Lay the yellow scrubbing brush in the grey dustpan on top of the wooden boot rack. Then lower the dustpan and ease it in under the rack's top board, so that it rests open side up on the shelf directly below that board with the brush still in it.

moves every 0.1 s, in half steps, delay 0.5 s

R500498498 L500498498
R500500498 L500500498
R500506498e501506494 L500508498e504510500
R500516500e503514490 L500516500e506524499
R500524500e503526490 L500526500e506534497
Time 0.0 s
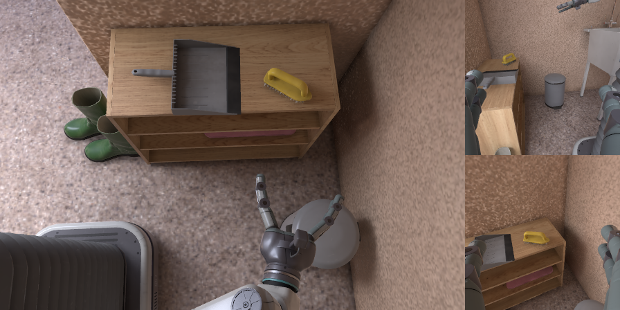C574 R532663278527529592596503471126t500425646i512574647m488574647e424654197 L338700328599507490490508401126t500575645i512426647m488426647e276652249

R498532500e501532492 L498532500e504542496
R498538500e501536492 L498538498e504546496
R498546498e501538494 L500546498e506548499
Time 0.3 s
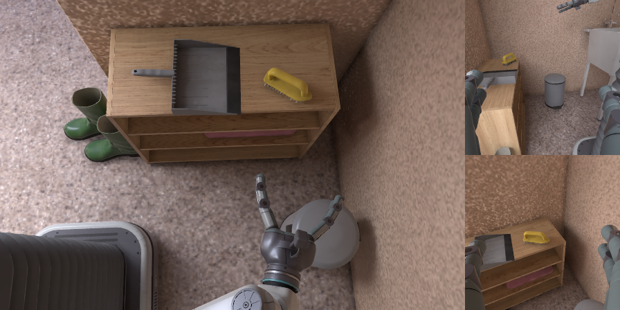C574 R532663278527529592596503471126t500425646i512574647m488574647e424654197 L338701328599507490490508401126t500575645i512426647m488426647e276652249

R500548498e502538496 L500550498e506546503
R500542498500500500500e502536496 L500542500500500500500e504544502
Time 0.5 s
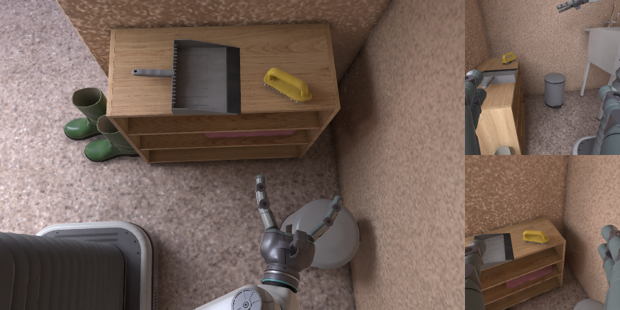C574 R532666278527529592596503471126t500425646i512574647m488574647e424655195 L338703328599507490490508401126t500575645i512426647m488426647e277654249

R500536500e502536496 L500538500e502544498
R500534500e500536498 L500536498e500544496
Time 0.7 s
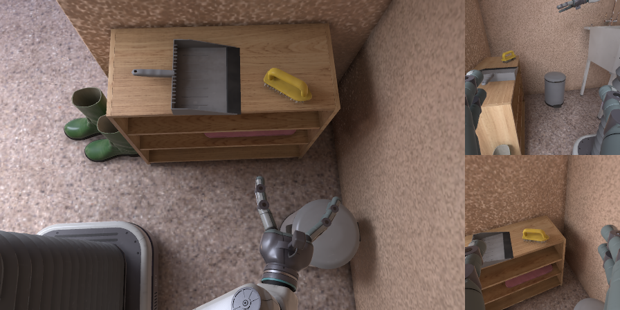C574 R532669278527529592596503471126t500425646i512574647m488574647e424658195 L338707328599507490490508401126t500575645i512426647m488426647e277658249

R498534498e500536498 L500534498e498544496
R498538498e500536498 L498538498e500546498
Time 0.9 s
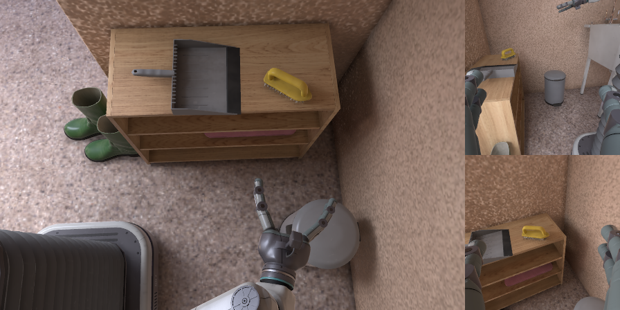C574 R532675278527529592596503471126t500425646i512574647m488574647e425662194 L338712328599507490490507401126t500575645i512426647m488426647e278664248

R500536498e500536498 L498538500e500546498
R500538498e500536500 L500538500e500546498
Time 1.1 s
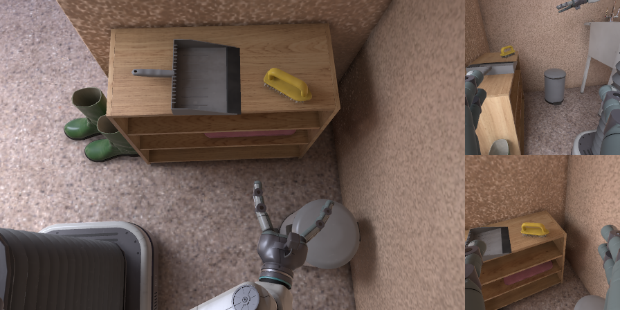C574 R532680278527529592596503471126t500425646i512574647m488574647e425666194 L338718328599507490490507401126t500575645i512426647m488426647e279669249

R500536498e500536500 L500538498e498546498
R500536498e500534500 L500536498e498546496
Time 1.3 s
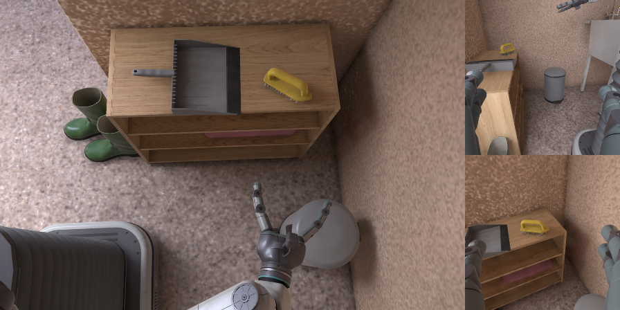C574 R532684278527529592596503471126t500425646i512574647m488574647e425670193 L338722328599507490490507401126t500575645i512426647m488426647e279673248

R500538498498500500500e500534500 L500540498498500500500e498546498
R500538498e500536500 L500540498e498546498
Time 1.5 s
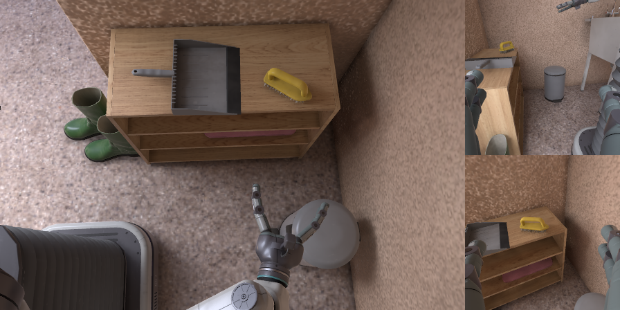C574 R532689278527529592596503471126t500425646i512574647m488574647e425674193 L338727328599507490490507401126t500575645i512426647m488426647e279679248

R498536500e500536500 L500536498e498546496
R500538498e498534500 L498538498e498546498
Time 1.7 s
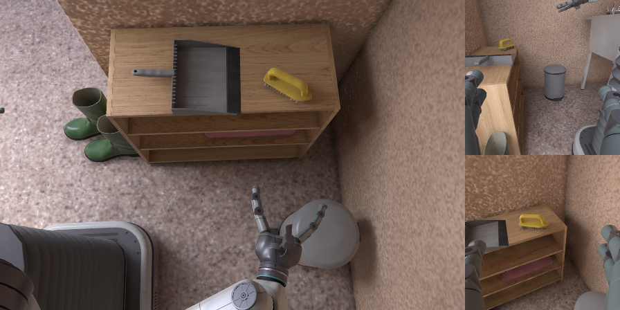C574 R532693278527529592596503471126t500425646i512574647m488574647e425678193 L338731328599507490490507401126t500575645i512426647m488426647e279684248

R500538498e498536502 L500538498e498546498
R500534498e498534502 L500534498e498546496
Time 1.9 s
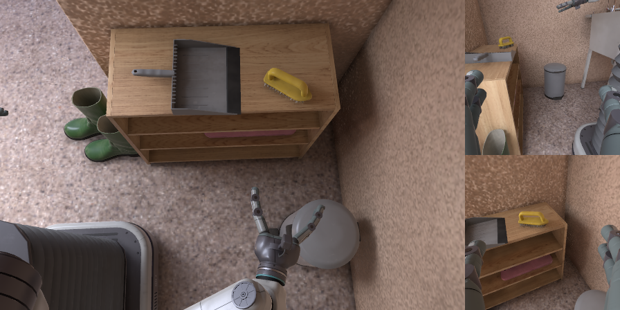C574 R532698278527529592596503471126t500425646i512574647m488574647e425682193 L338735328599507490490507401126t500575645i512426647m488426647e278688247

R500536498e498534502 L500536498e498546496
R500538496e498536502 L500538498e498548498
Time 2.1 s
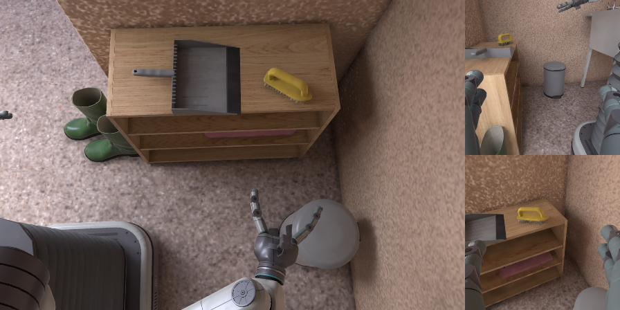C574 R532702278527530591596503471126t500425646i512574647m488574647e425686193 L338740328599507490490506401126t500575645i512426647m488426647e278694247

R498536498e498536502 L500536500e496548498
R498538500e498536502 L498538498e496548498
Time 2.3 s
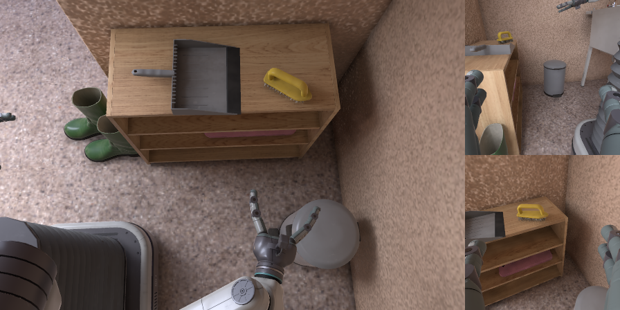C574 R532707278527530591596503471126t500425646i512574647m488574647e425690193 L338745328599507490490506401126t500575645i512426647m488426647e278699247

R500540498e498536504 L498540498e498548498
R500538498e498536504 L500536498e496548498
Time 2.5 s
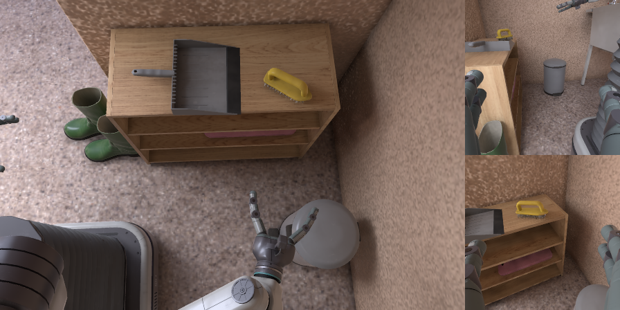C574 R532711278527530591596503471126t500425646i512574647m488574647e425694193 L338749328599507490490506401126t500575645i512426647m488426647e278704246

R500534498e498536504 L502532500e496548496
R500536498e498538504 L500536500e496550498
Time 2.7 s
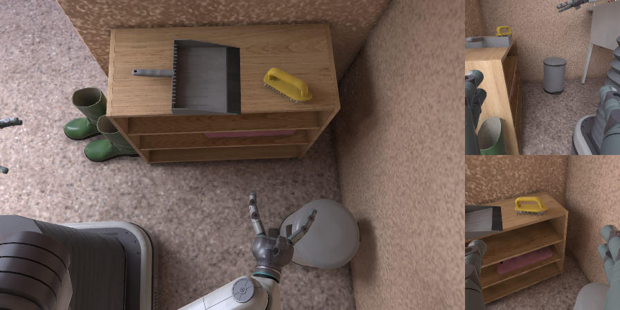C574 R532715278527530591596503471126t500425646i512574647m488574647e425698194 L338753328599507490490506401126t500575645i512426647m488426647e277709246

R500534498502500500500e498538504 L500534500e494550497
R500528498e498536504 L500526500502500500500e491548495
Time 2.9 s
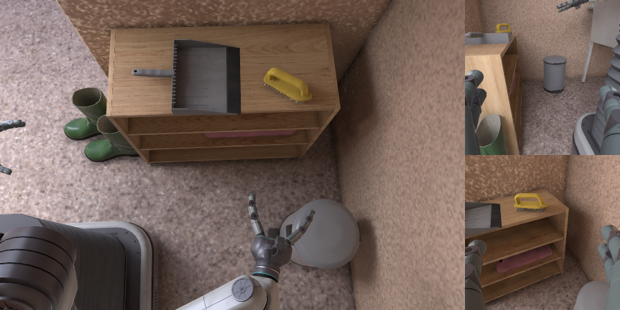C574 R532720278527530591596503471126t500425646i512574647m488574647e424701194 L338758328599507490490506401126t500575645i512426647m488426647e277714246

R500518498e500528502 L498516500e491538495
R500508500502500500500e500516502 L498506500e494520499
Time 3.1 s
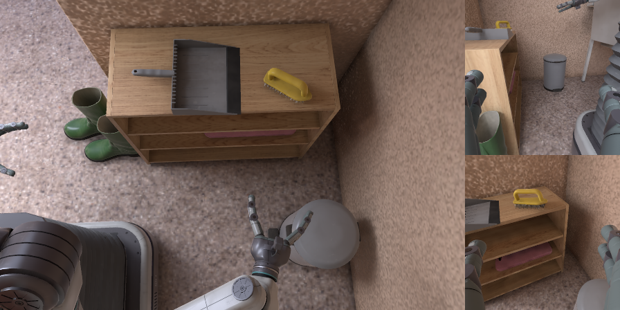C574 R532724278527530591596503471126t500425646i512574647m488574647e424705194 L337762328599507490490506401126t500575645i512426647m488426647e276719245

L500500498502500498500
hold
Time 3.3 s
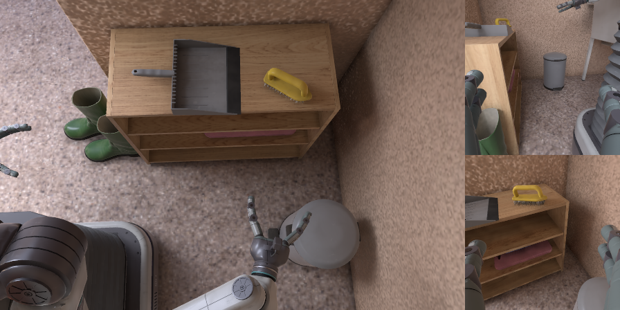C574 R532728278527530591596503471126t500425646i512574647m488574647e424709195 L338766328599507490489506401126t500575645i512426647m488426647e276725245

hold
hold
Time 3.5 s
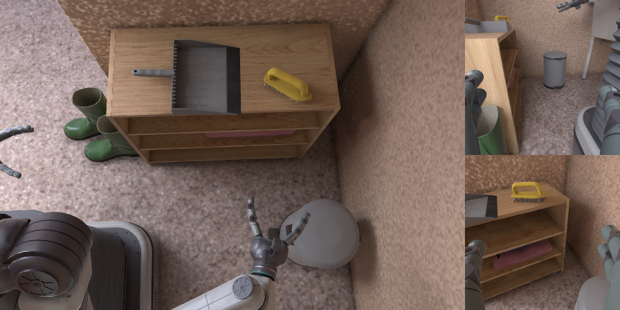C574 R532732278527530591596503471126t500425646i512574647m488574647e424713195 L338770328599507490489507401126t500575645i512426647m488426647e275730244

L500500500
R500502500500498500500t500503500i500497500m500497500
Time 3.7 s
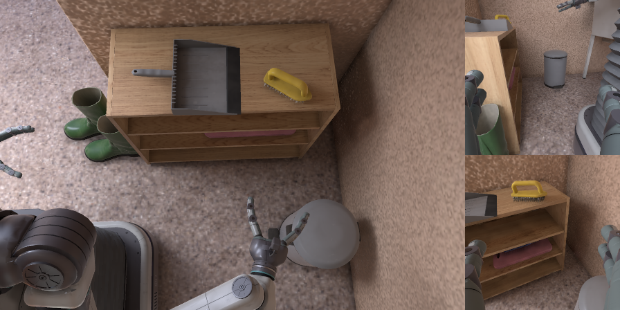C574 R532733278527529592596503471126t500425646i512574647m488574647e424716195 L337770329599507490490507401126t500575645i512426647m488426647e274733244

R499512508496492498500t500509500i500491500m500491500
R500526518490486497500t500512500i500488500m500488500
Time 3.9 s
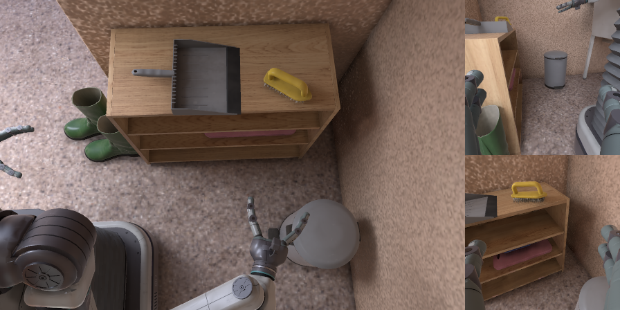C574 R532733278527529592596503471126t500425646i512574647m488574647e424715196 L337770328599507490490508401126t500575645i512426647m488426647e274733244

R501540528486478497500t500511500i500489500m500489500
R499548536486474497500t500508499i500490499m500490499
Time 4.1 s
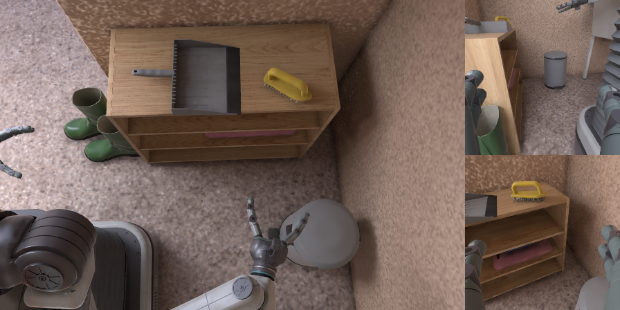C574 R532733278527529592596503471126t500425646i512574647m488574647e424715196 L338770328599507490490508401126t500575645i512426647m488426647e274733244

R496552549483470493500t500506500i500489500m500489500
R495552557481468492500t500505500i500489500m500489500
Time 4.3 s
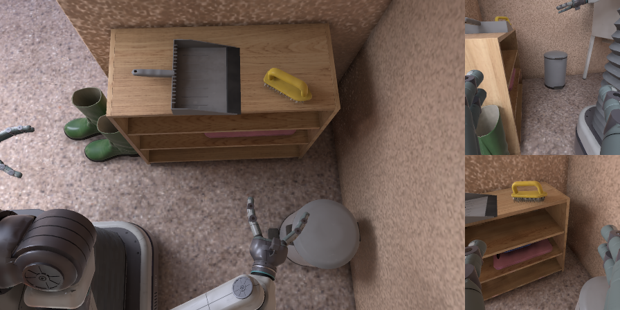C574 R532733278527529592596503471126t500426646i512573647m488573647e424715196 L338770328599507490489508401126t500575645i512426647m488426647e274733244

R494548565483468491500t500506500i500488500m500488500
R491544575483468491500t500507500i500489500m500489500
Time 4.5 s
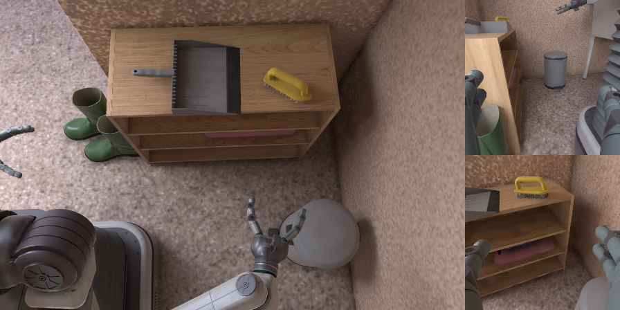C574 R532736280522532592597501476115t500433646i512565647m488565647e427716196 L338770328599507490489508401126t500575645i512426647m488426647e274733244

R491534579485468489500t500508500i500489500m500489500
R491526581485468485500t500509500i500488500m500488500
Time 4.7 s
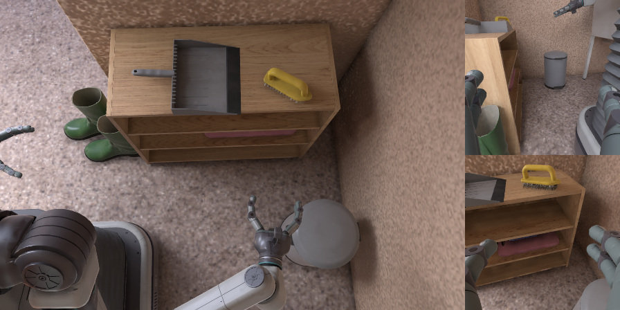C574 R532742284513537592599499486102t500439646i512559647m488559647e434716196 L338770328599507490489508401126t500575645i512426647m488426647e274733244

R492516585486470483500t500509500i500488500m500488500
R492506589486470483500t500509500i500495500m500495500
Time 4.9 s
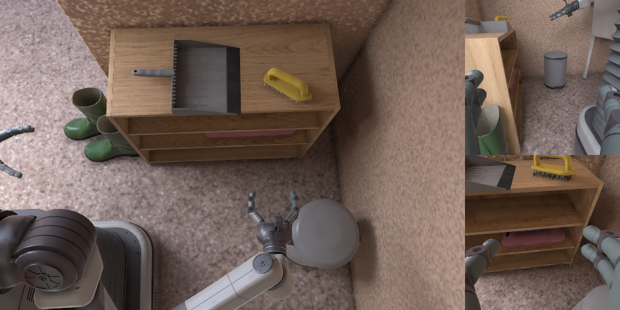C574 R531748291503543590600495498093t500442646i512552647m488552647e442716198 L338770328599507490489508401126t500575645i512426647m488426647e274733244

R496496587486472483500t500509500i500495500m500495500
R498486591486472481500t500510500
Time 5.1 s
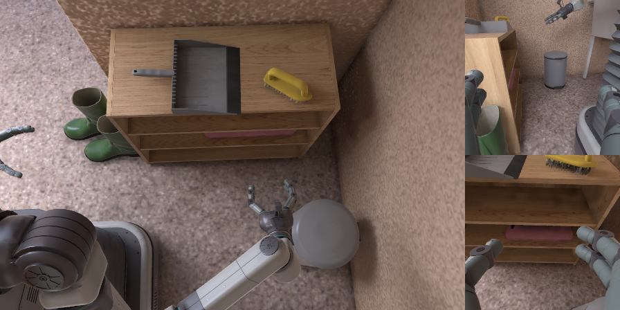C574 R530753299494548587599493511082t500446646i512545647m488545647e450716201 L338770328599507490489508401126t500575645i512426647m488426647e274733244

R500478588488472479500t500503499i500496499m500496499
R504468588488472477500t500515497i500487497m500487497
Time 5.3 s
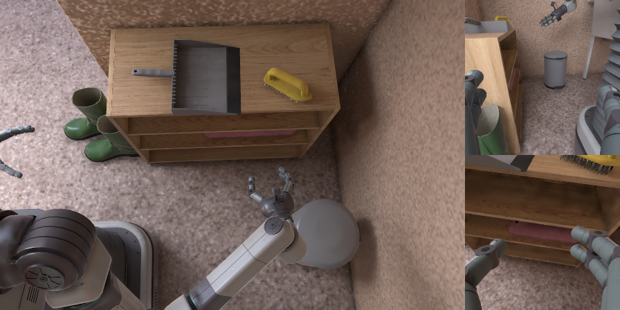C574 R529757308486554583596489524070t500451646i512539647m488539647e458716205 L338770328599507490489508401126t500575645i512426647m488426647e274733244

R508458588486474475500t500504500i500499500m500499500
R512450583486478475500t500509499i500495500m500495500
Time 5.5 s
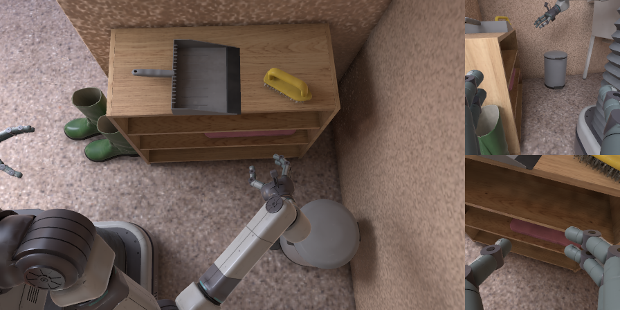C574 R528758318480559578592484536059t500457646i512533647m488533647e466716210 L338770328599507490489508401126t500575645i512426647m488426647e274733244

R515442581486480475500t500498501i500506501m500506501
R522434582486480473500
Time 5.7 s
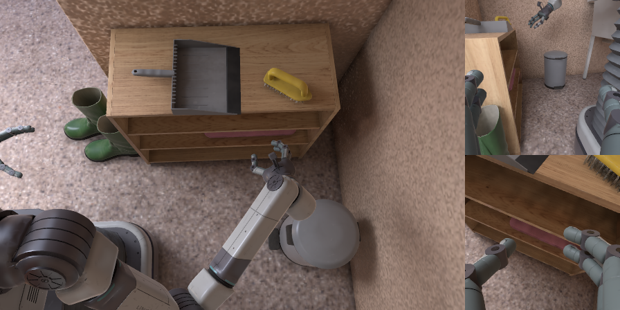C574 R529757328475564572586481547052t500462646i512531647m488531647e475714217 L338770328599507490489508401126t500575645i512426647m488426647e274733244

R527426578483482471500
R528420570483484471500
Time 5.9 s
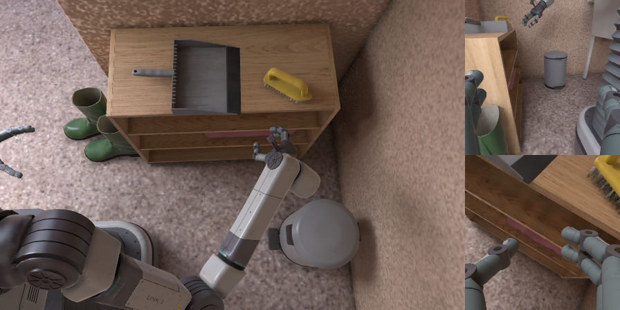C574 R529755338473570566579476557044t500466645i512528646m488528646e483711224 L338770328599507490489508401126t500575645i512426647m488426647e274733244

R530420562484488475500
R529426554486492477500e539400571
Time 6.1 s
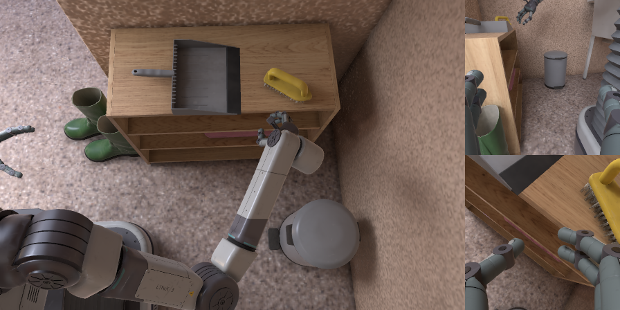C574 R531750347474576560571473565038t500471645i512526646m488526646e491706232 L338770328599507490489508401126t500575645i512426647m488426647e274733244

R526436542488494481500e527408560
R518454524491496487500
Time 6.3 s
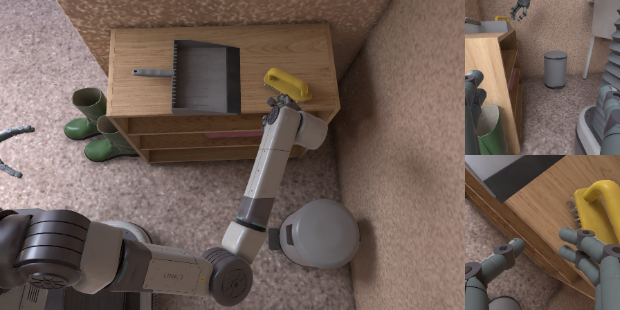C574 R533744356478581553563470572040t500471645i512528646m488528646e498699241 L338770328599507490489508401126t500575645i512426647m488426647e274733244

R511472511
R502488500
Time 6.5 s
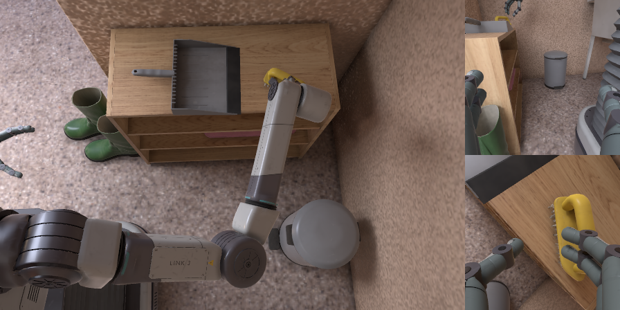C574 R537736364483587546555469578043t500470645i512530646m488530646e504690250 L338770328599507490490508401126t500575645i512426647m488426647e274733244

hold
hold
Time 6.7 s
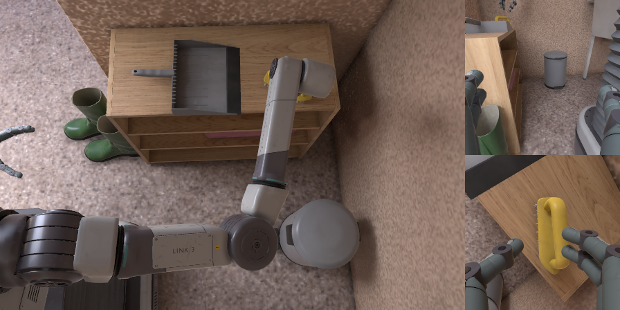C574 R541728370490591540550470581043t500469645i512530646m488530646e509679258 L338770328599507490489508401126t500575645i512426647m488426647e274733244

hold
hold
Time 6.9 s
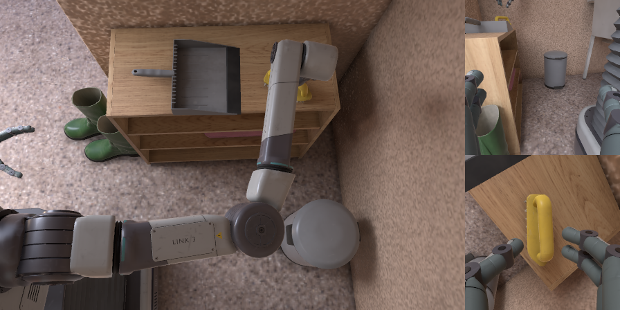C574 R543723373494593536547471583043t500469645i512530646m488530646e511672262 L338771328599507490489508401126t500575645i512426647m488426647e274733244

R496494496
R493492495
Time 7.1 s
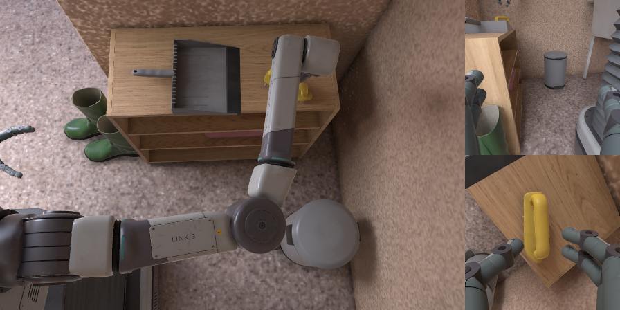C574 R544722374494593536547471584043t500469645i512530646m488530646e511670263 L338771328599507490489508401126t500575645i512426647m488426647e274733244

hold
hold
hold
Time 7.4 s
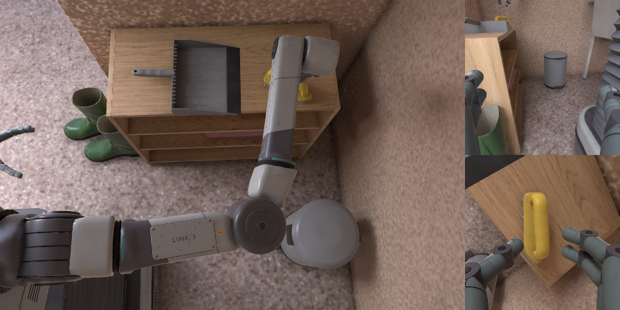C574 R544722374494593536546471583043t500469645i512530646m488530646e511671263 L338771328599507490489508401126t500575645i512426647m488426647e274733244

R500512500t500501500
R502528504t500508498i500494499m500494499
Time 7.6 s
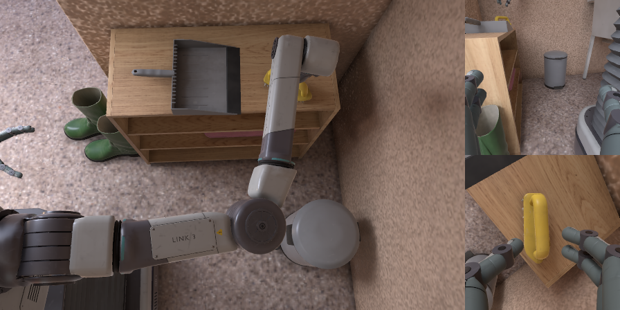C574 R544722374494593536546470583043t500469645i512530646m488530646e511671263 L338771328599507490489508401126t500575645i512426647m488426647e274733244

R503540508t500502500i500498500m500498500
R505546510t500505500i500496500m500496500
R503548510t500514496i500489498m500489498
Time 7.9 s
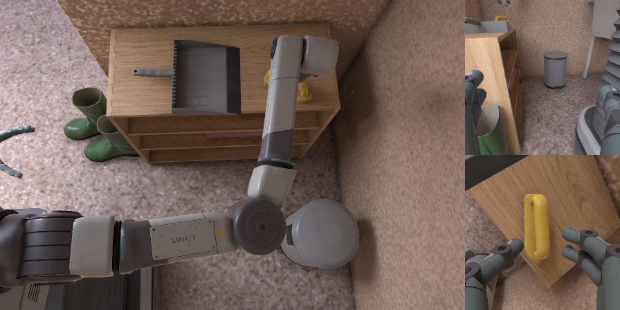C574 R543721374494593536546470584043t500469645i512530646m488530646e511671262 L338770328599507490490508401126t500575645i512426647m488426647e274733244

R501546512t500502500i500498500m500498500
R499540510t500496501i500502501m500502501
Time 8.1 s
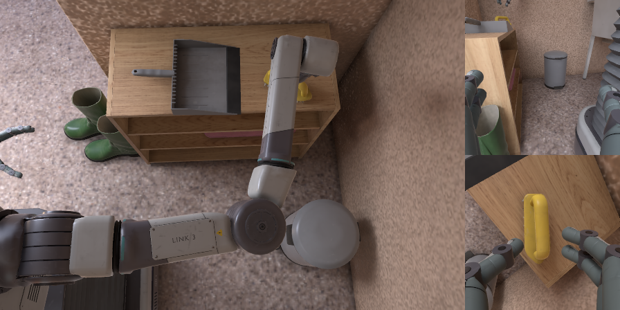C574 R544723374494593536546470583043t500470645i512530646m488530646e511671263 L338770328599507490490508401126t500575645i512426647m488426647e274733244

R499528508
R498520504i500503501m500503501
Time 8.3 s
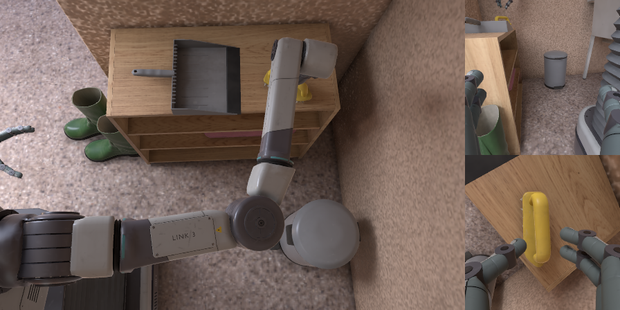C574 R544727375494593536546471584036t500474644i512527646m488527646e510673265 L338771328599507490489508401126t500575645i512426647m488426647e274733244

R498512502
hold
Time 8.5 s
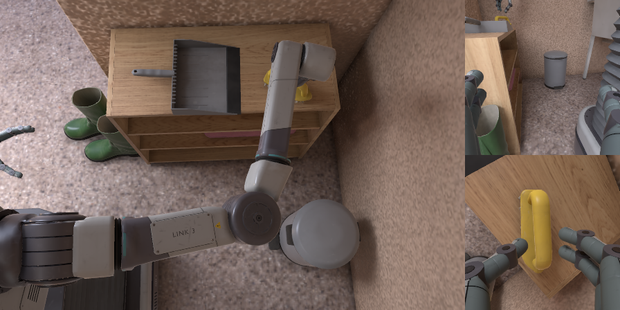C574 R545733377494593536546471584030t500477644i512524646m488524646e509676267 L338771328599507490489508401126t500575645i512426647m488426647e274733244

hold
hold
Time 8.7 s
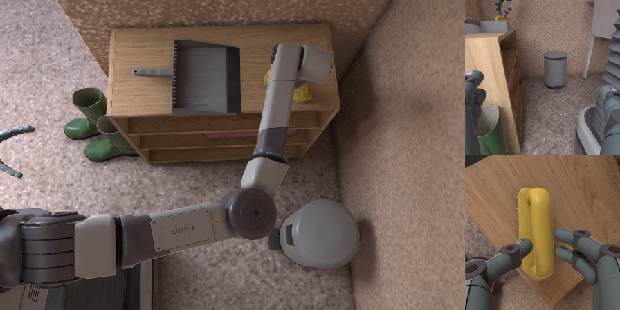C574 R545738378494593536546471584028t500478644i512523646m488523646e507679269 L338771328599507490489508401126t500575645i512426647m488426647e274733244

hold
hold
